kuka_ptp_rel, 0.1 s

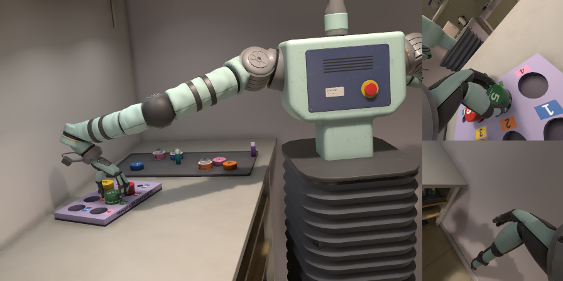R joints 52 51 -48 143 88 -135 132, 378 -140 163, 0 0 -100, 100 0 0, 81, tips 13 -10 103, 18 89 104, 3 90 105. L joints -34 66 33 52 149 -144 -107, 16 677 46, 0 1 -100, 24 97 1, 40, tips 15 -12 104, 21 -65 105, 4 -66 104. Torso joints 255. Base. Camera -1379 442 544, 97 -5 -25, -7 -99 -8

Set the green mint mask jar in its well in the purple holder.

R: PTP_REL {A1 0.16, A2 0.11, A3 0.04, A4 0.13, A5 0.25, A6 -0.09, A7 0.19}
L: PTP_REL {A1 -1.87, A2 0.02, A3 -0.29, A4 5.73, A5 -5.07, A6 1.13, A7 -7.58}
L: GRIP(25.3)
